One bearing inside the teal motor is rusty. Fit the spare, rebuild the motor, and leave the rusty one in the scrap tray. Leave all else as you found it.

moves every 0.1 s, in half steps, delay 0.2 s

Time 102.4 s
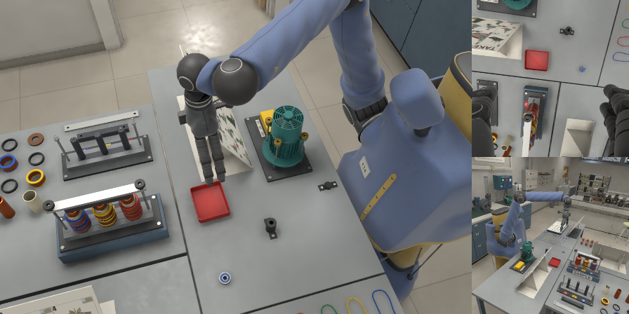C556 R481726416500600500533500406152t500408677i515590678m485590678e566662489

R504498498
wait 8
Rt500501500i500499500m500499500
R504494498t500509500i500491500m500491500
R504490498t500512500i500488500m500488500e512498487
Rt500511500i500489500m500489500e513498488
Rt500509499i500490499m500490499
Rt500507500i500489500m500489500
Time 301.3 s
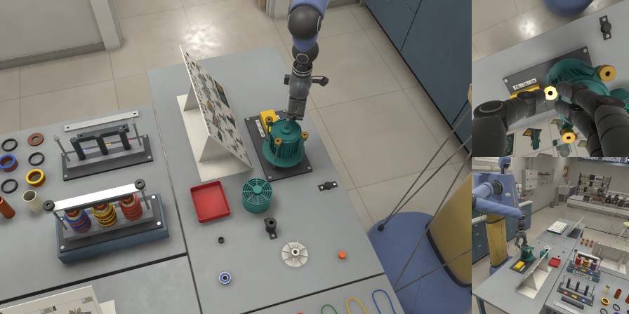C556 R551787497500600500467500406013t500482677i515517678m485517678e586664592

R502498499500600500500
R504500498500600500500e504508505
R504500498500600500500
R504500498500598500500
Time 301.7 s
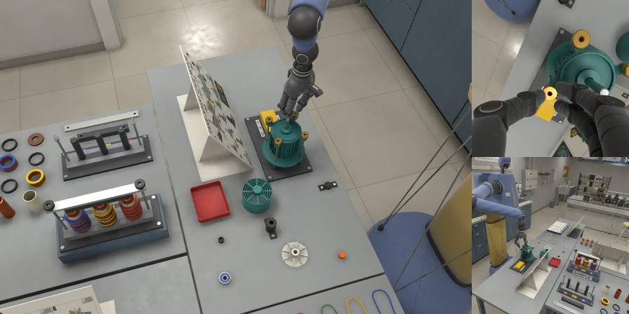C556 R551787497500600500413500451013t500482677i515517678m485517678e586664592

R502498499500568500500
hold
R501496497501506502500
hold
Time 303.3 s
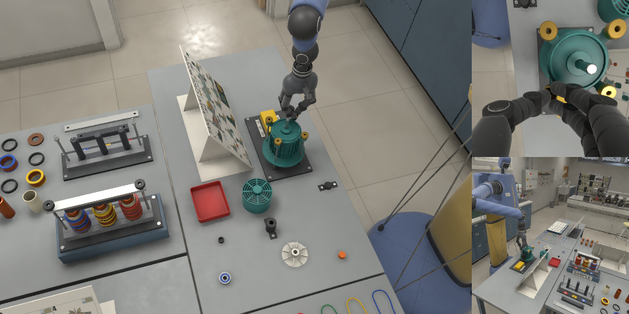C556 R551787497500600500406500466000t500489677i515509678m485509678e586664592

R502500499500398500500t500510495i500493497e500496500
R502500499500400500500
R502500499501400502500
R502500499501398502500e501492502
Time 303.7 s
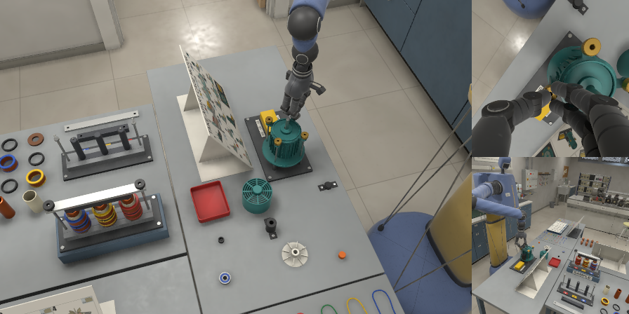C556 R551787497500600500452500412000t500490676i515510678m485509678e586662591

R502500499500398500500
R502500499500398500500
R502500499500400500500e500494500
R502500499500400500500
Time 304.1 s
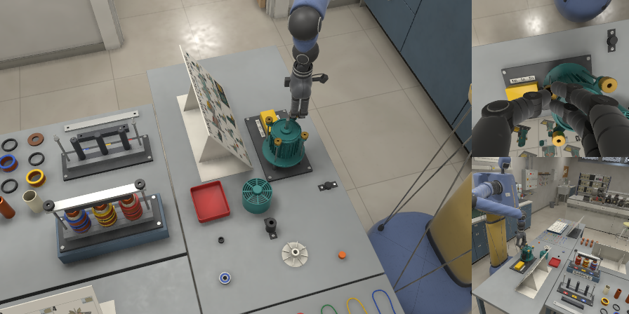C556 R551787497500600500523500403000t500490676i515510678m485509678e586661591

R502500499500398500500
R502500499501398502500e500496500
R502500499501398502500
R502500499500400500500
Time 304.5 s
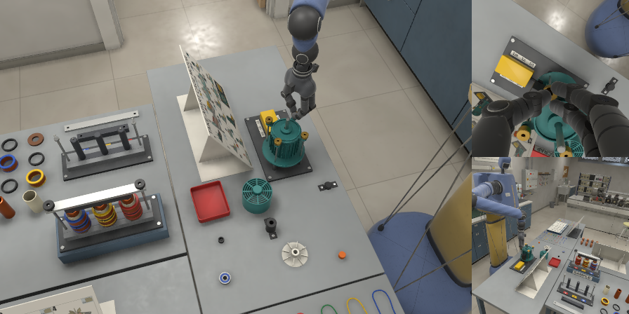C556 R551787497500600500581500442000t500490676i515510678m485509678e585659591

R502500499500398500500e500494500
R502500499501400502500
R502500499501398502500
R502500499500400500500e500496500
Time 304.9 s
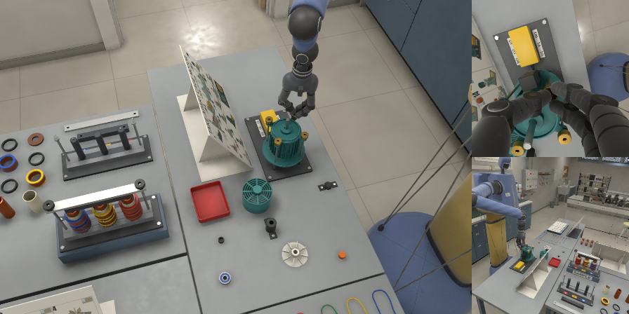C556 R551787497500600500599500511000t500490676i515510678m485509678e585658590

R502500499500400500500
R502500499500398500500e500492500
R502500499500398500500
R502500499500400500500e501494502
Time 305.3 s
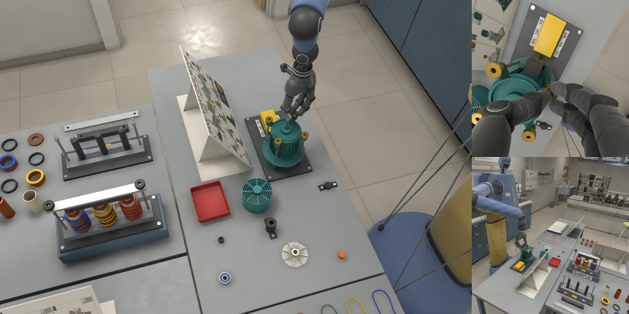C556 R551787497500600500568500574000t500490676i515510678m485509678e584656589

R502500499498400501500e498488496
R502500499498400501500
R501500497501400502500
R501500497501398502500
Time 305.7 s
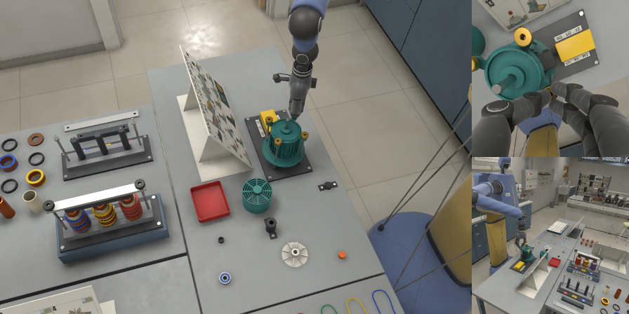C556 R551787498500600500502500600000t500490676i515510678m485509678e584653589

R501500497500398500500e500494500
R501500497500400500500
R501500497500400500500e500492500
R501500497500424500500
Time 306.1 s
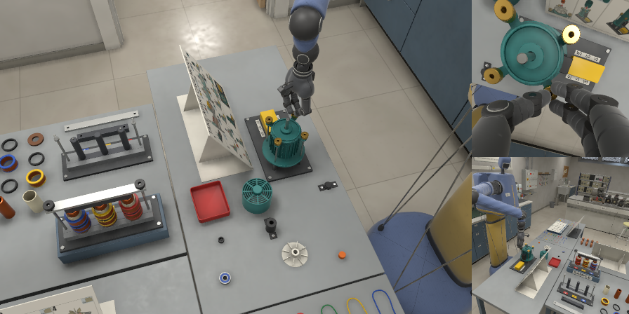C556 R551787498500600500435500576000t500490676i515510678m485509678e583652588

R502500499500464500500
hold
hold
R501498497500502500500i500494497m500492496
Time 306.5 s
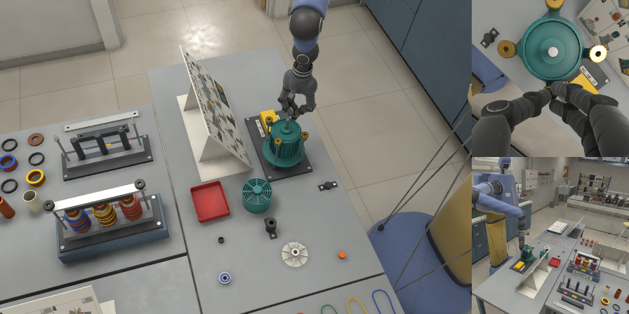C556 R551787498500600500413500550000t500490676i515510678m485509678e583651587

R501498497500506500500t500505497i500497498m500496497
R501496497500520500500t500497499i500503500m500503499
R501496497500538500500t500493501i500507501m500507500
R504494498501564502500t500492501i500508501m500508501e505504507
R504496498501586502500i500505501
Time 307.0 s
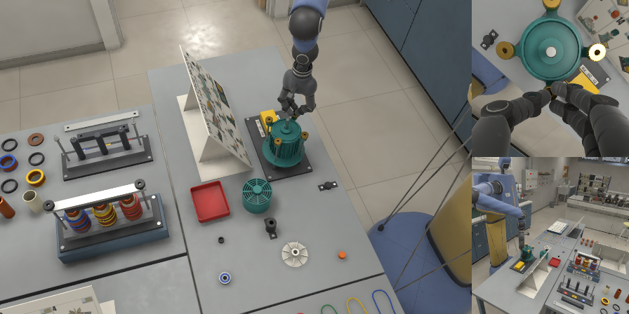C556 R551787497500600500419500558000t500489675i515510677m485510677e583652588

R504498498500598500500
R504500498500600500500m500501500e504514505
R504496498500600500500
R503496497500600500500e503508503
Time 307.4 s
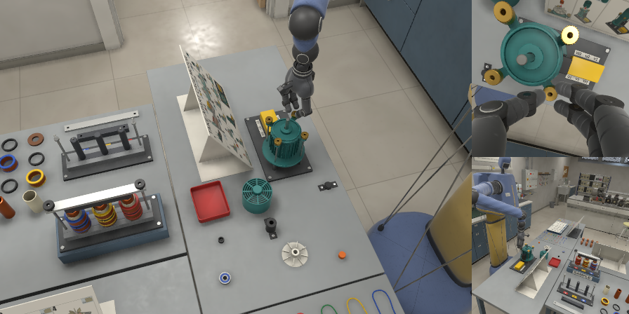C556 R551787498500600500468500595013t500481677i515517678m485517678e584653589

R504498498500602500500
R501496497501600502500
R504496498503600501500e502510504
R502496499502600499500
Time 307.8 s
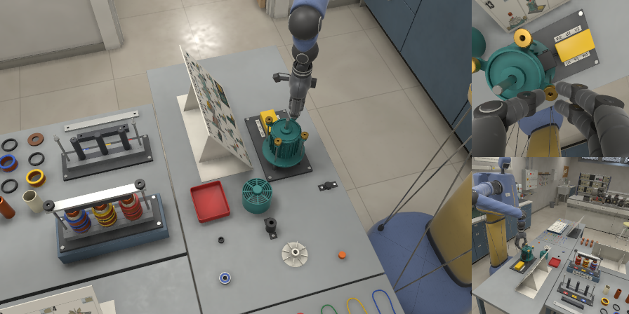C556 R551787497500600500539500592013t500481677i515517678m485517678e584655590

R501498497500600500500e503508503
R504500498500600500500
R504496498501600502500
R504496498500600500500e503504503
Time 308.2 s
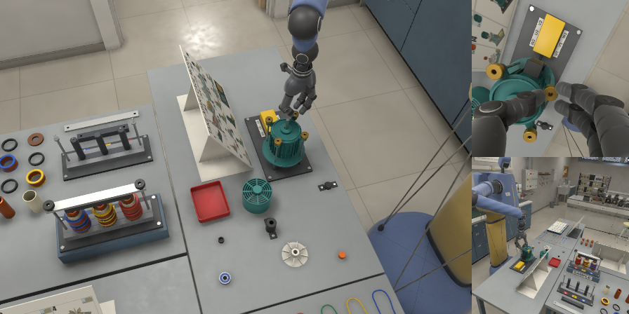C556 R551787497500600500590500544013t500481677i515517678m485517678e585657590

R502498499500598500500
R501496497500600500500
R504498498502600499500
R504498498502600499500
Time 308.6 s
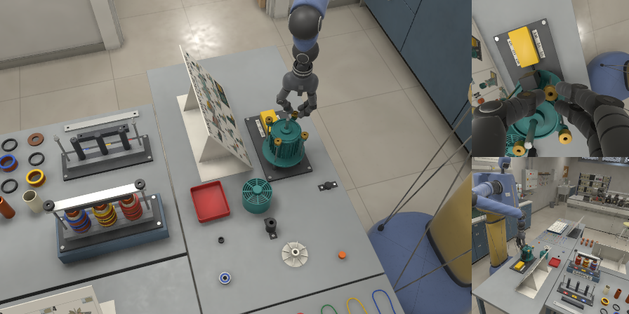C556 R551787497500600500596500473013t500481677i515517678m485517678e585658591

R502498499500600500500
R502496499500598500500
R504496498500598500500
R503496497503600501500
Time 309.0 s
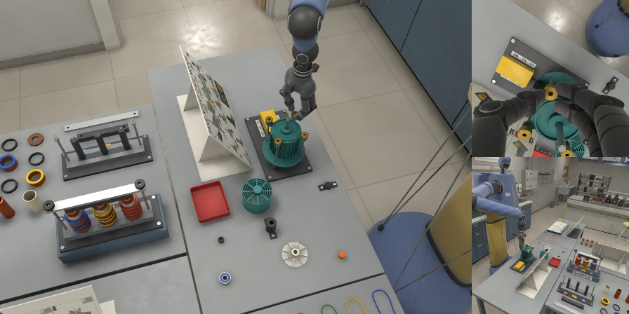C556 R551787498500600500554500416013t500481677i515517678m485517678e586662592

R504498498502600499500
R501496497500600500500
R504498498500598500500
R504498498501598502500
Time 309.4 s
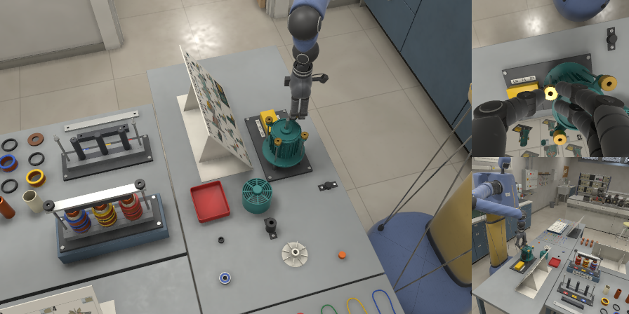C556 R551787498500600500484500401013t500481677i515517678m485517678e587665592

R504498498500598500500e497482499
R501498497500600500500
R501496497500600500500e500494500
R504500498500600500500
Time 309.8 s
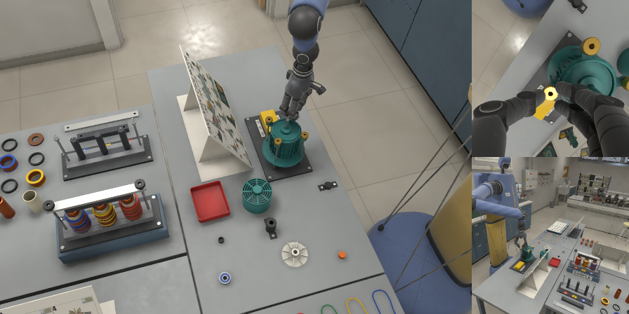C556 R551787498500600500423500436013t500481677i515517678m485517678e586663592

R504500498500596500500e503508503
R504500498500568500500
hold
hold
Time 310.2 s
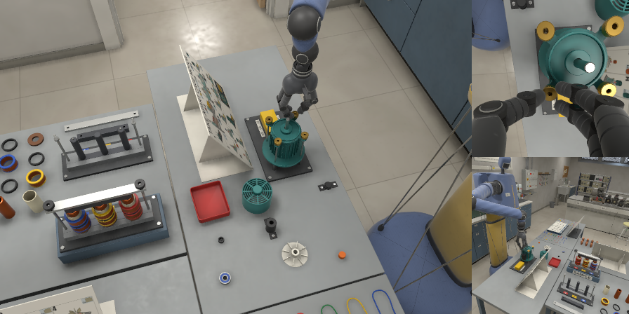C556 R551787497500600500400500500013t500481677i515517678m485517678e586664592

hold
R502496499t500505500i500495500m500495500
hold
Rt500505500i500494500m500495500
R504498498500494500500t500499500i500494500m500494500
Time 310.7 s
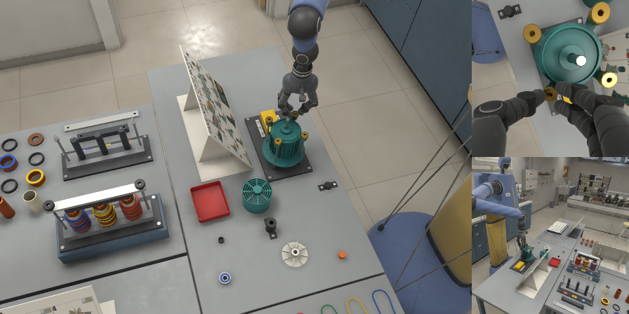C556 R551787497500600500400500506009t500483677i515515678m485515678e587664592

R502498499501480502500i500494500m500495500
R502498499501462502500t500502499i500499499m500499499
R504498498500436500500t500507498i500498498m500498498e499496498
R504498498500414500500t500510497i500495497m500496498
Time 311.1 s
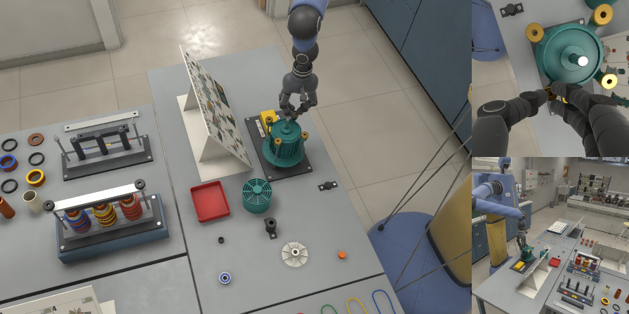C556 R551787498500600500400500496003t500484677i515509679m485509678e587664592

R502498499500404500500t500512495i500492496m500494497
R502498499500400500500t500508497e500494500
R501498497500400500500
R501498497500400500500
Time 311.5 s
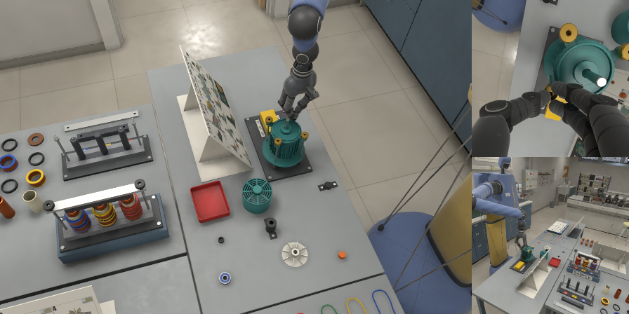C556 R551787498500600500421500439000t500489675i515510678m485509677e586663592

R504498498500400500500e500494500
R504498498500400500500
R504498498500400500500
R504498498500400500500e501492502
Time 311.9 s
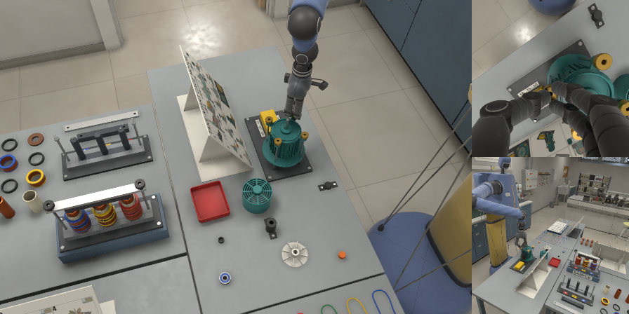C556 R551787497500600500481500402000t500489675i515511678m485509677e586661591

R502498499500400500500
R502498499500400500500
R502498499498400501500e503496501
R502498499498400501500
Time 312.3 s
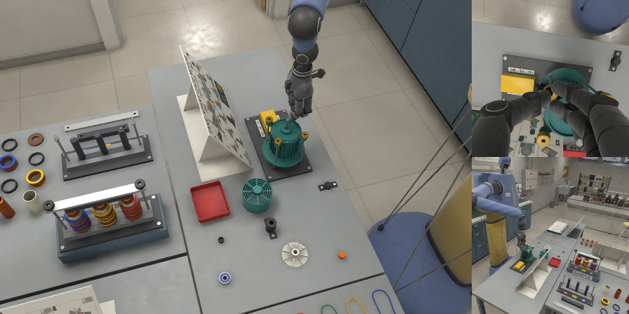C556 R551787497500600500551500414000t500490675i515511678m485509677e585660590

R502498499500400500500
R502498499500402500500e500496500
R502498499500400500500
R503498501501400502500e500490500
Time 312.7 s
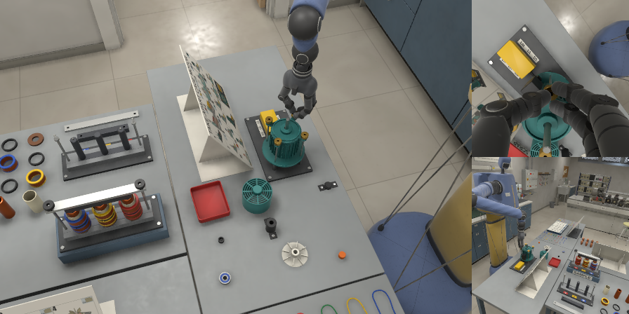C556 R551787497500600500595500469000t500490675i515511678m485509677e585658590

R503498501501400502500
R503498501500402500500
R503498501500400500500e503494503
R500498500500400500500
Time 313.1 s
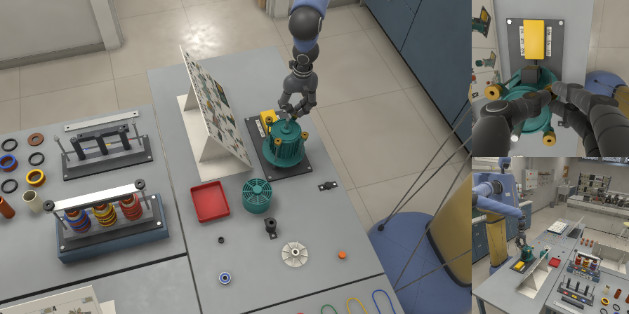C556 R551787497500600500592500540000t500490675i515511678m485509677e584657590

R500498500500400500500
R500498500500400500500e500490500
R500498500500400500500
R500498500501400502500
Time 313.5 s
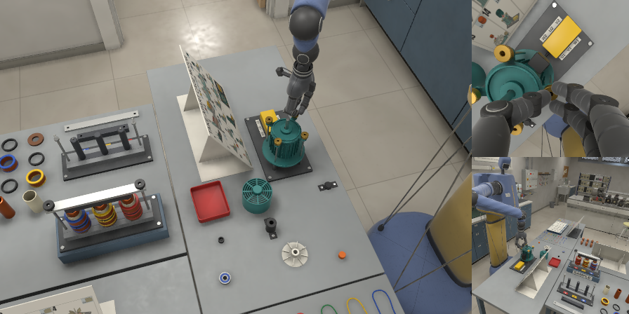C556 R551787497500600500542500591000t500490675i515511678m485509677e584655589

R500498500501400502500e500492500
R500498500500402500500
R499498498500402500500e496490495
R499498498500400500500
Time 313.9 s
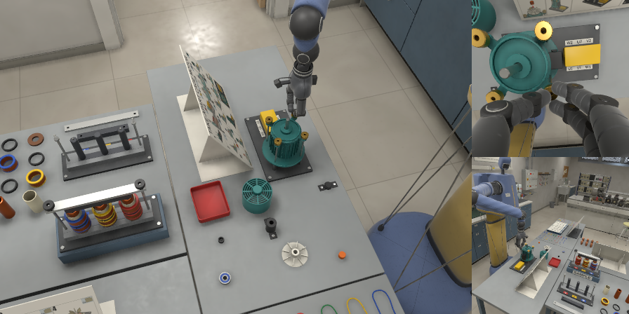C556 R551787498500600500472500596000t500489676i515511678m485509677e584653588

R501498497501400502500
R501498497501430502500
hold
Re499494498
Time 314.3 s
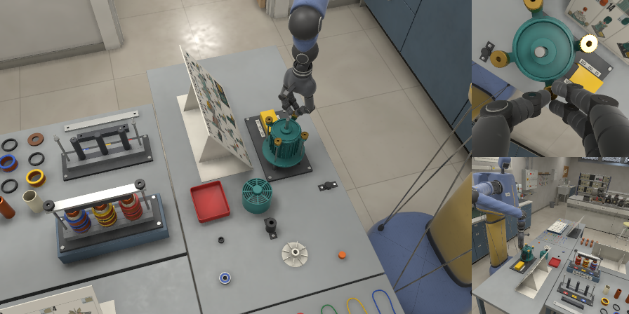C556 R551787498500600500416500555000t500489676i515511678m485509677e583652588

hold
hold
hold
R501496497500506500500t500504497i500494497m500497498
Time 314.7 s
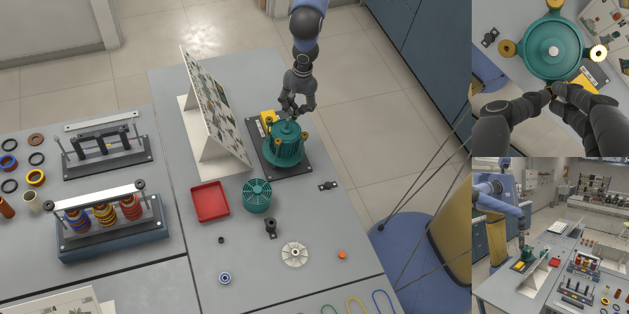C556 R551787498500600500414500550000t500489676i515511678m485509677e583650587

R501496497500522500500t500496500i500502499m500505500
R501496497501540502500t500490501i500509500m500511501
R501498497501564502500t500488502i500511501m500512502
R504504498501586502500m500509501
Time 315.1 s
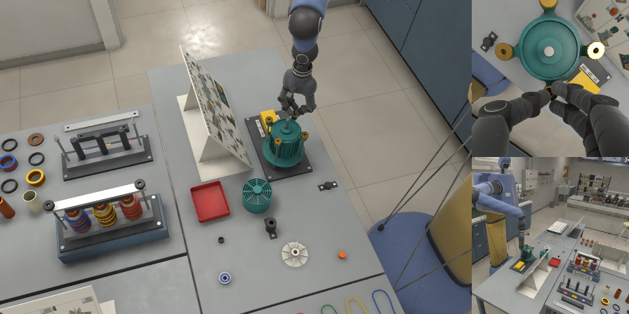C556 R551787498500600500422500562004t500486675i515512677m485512677e583651587

R504504498500598500500t500496500e505516507
R504500498500600500500t500499500
R501498497501600502500e504508505
R504498498503600501500
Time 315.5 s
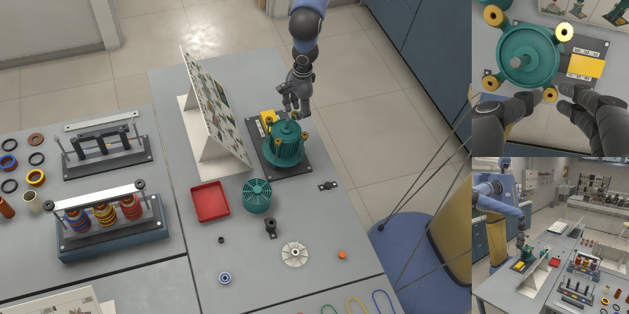C556 R551788497500600500477500597021t500478676i515521678m485521678e583654588

R503496497502600499500
R501496497500602500500e505508507
R502498499500600500500
R502498499502598499500
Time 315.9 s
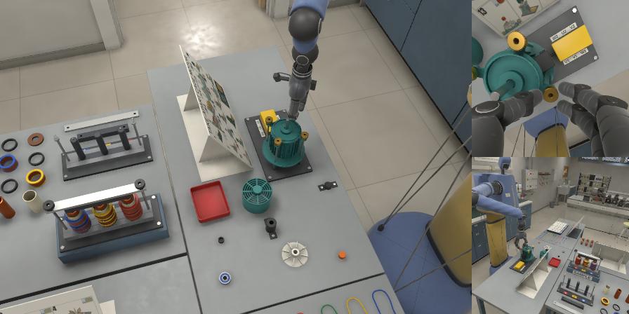C556 R551788497500600500548500588021t500477677i515521678m485521678e584655589

R502498499502598499500e501508502
R501496497500598500500
R503496497500600500500
R504500500502600499500
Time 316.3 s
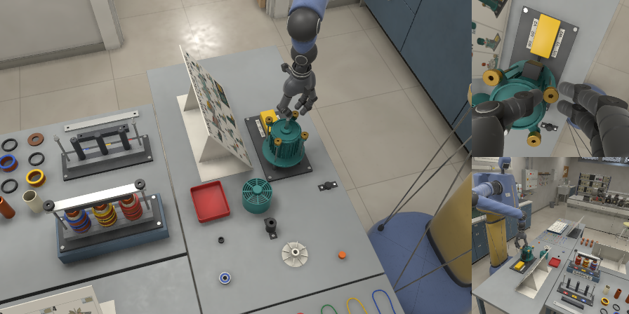C556 R551788497501600500594499535021t500477677i515521678m485521678e584657589

R502496499503600501500e505508507
R503498501500600500500
R502496499500600500500
R503498501500600500500
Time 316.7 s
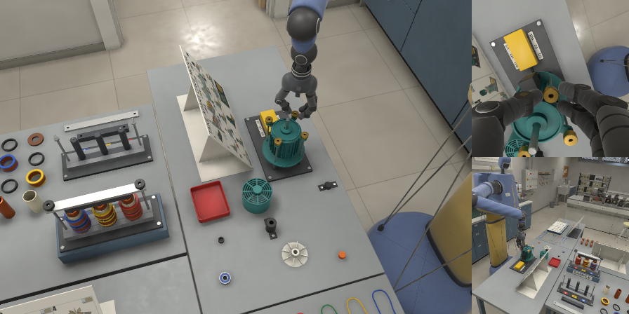C556 R551788498501600499593499464021t500477677i515521678m485521678e585659590

R504496498500600500500
R504496498500600500500
R504496498500598500500
R504498498500600500500
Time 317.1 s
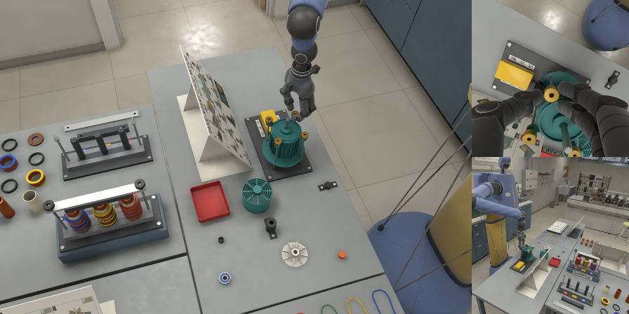C556 R551788498501600499546498411021t500477677i515521678m485521678e587662592

R504498498500600500500e501492502
R504498498500600500500
R504496498500598500500
R506498500500598500500e504508505
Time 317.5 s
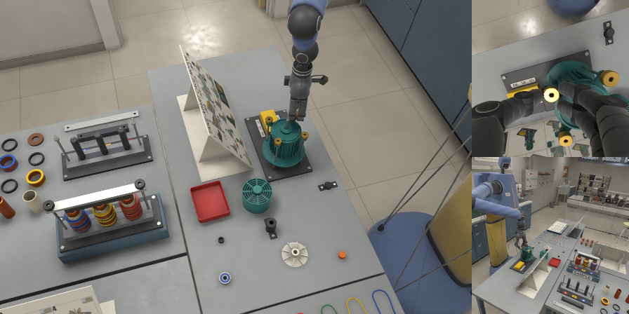C556 R551788498499600498476498403021t500477677i515521678m485521678e587662593

R504498498500596500500
R503498497500594500500
R503500497500596500500e500508500
R503500497501596502500
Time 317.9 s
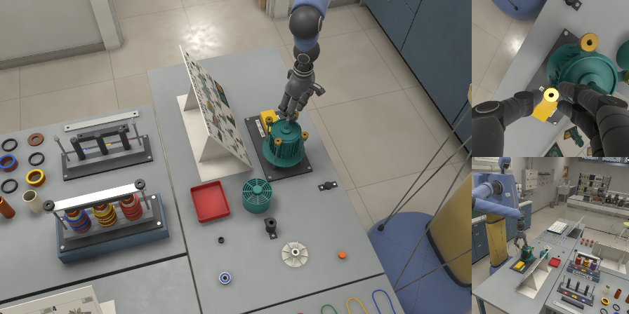C556 R551788498499600499419498441021t500477677i515521678m485521678e588664593

R503500497501596502500
R503500497500576500500
R506500498500536500500
R504498498500510500500
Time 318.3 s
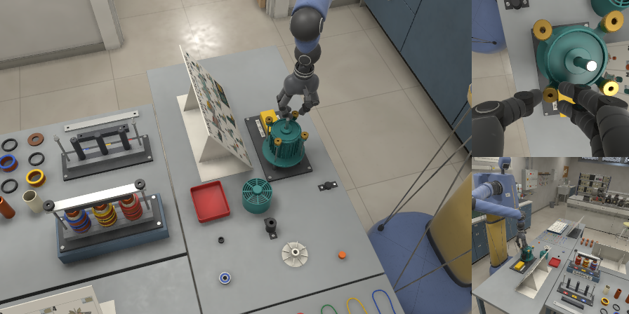C556 R551789497498600500400498502021t500477677i515521678m485521678e587666592

hold
hold
Rt500505500i500494500m500495500
hold
R502496499500498500500t500505500i500494500m500495500
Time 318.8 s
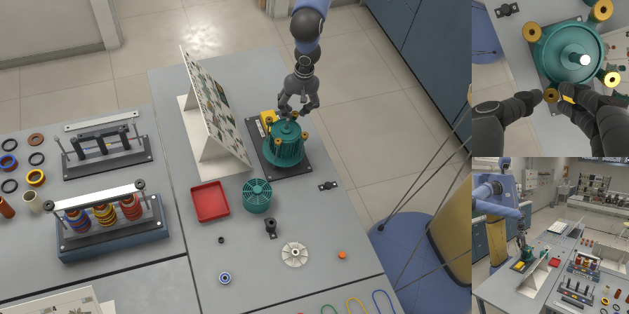C556 R552789498498600500400498507021t500478677i515521678m485521678e587666593

R502496499500492500500t500499500m500495500
R502498499500480500500i500499499m500495500e502494499
R502498499500464500500m500495500
R502498499500438500500t500505498i500496498m500499499
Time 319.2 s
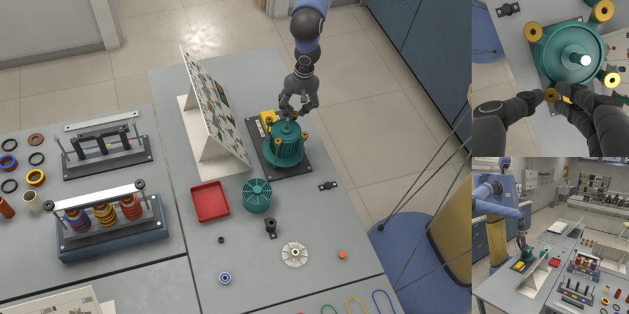C556 R552789498498600500400498502014t500479677i515516679m485516678e587666592

R504500500501416502500t500510497i500493498m500497498
R502496499501406502500t500514495i500490497m500494497e504496505
R502496499500406500500i500489496m500493497
R502496499500404500500e503490503
